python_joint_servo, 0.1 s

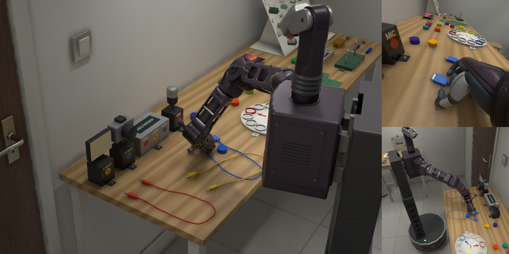R joints 73 51 -132 76 -131 67 12, 435 -481 -1, 42 -28 -87, -56 -83 0, 25, tips 13 13 90, 13 65 91, 5 37 63, -8 34 56, -18 33 50. Torso joints 735. Base. Camera -42 1154 1128, 25 -82 -52, -95 -30 2
arm.servo_j([1.268, 0.886, -2.306, 1.320, -2.291, 1.177, 0.217])
arm.gripper.move(0.025)
arm.move_thumb(0.013, 0.013, 0.090)
arm.move_index(0.013, 0.065, 0.091)
arm.move_middle(0.005, 0.037, 0.063)
arm.move_ring(-0.008, 0.034, 0.056)
arm.move_little(-0.018, 0.033, 0.050)
torso.move(0.735)
base.move(0.000, 0.000, 0.000)

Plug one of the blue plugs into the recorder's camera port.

arm.servo_j([1.268, 0.895, -2.295, 1.329, -2.297, 1.184, 0.212])
arm.gripper.move(0.018)
arm.move_thumb(0.013, 0.018, 0.090)
arm.move_index(0.013, 0.061, 0.092)
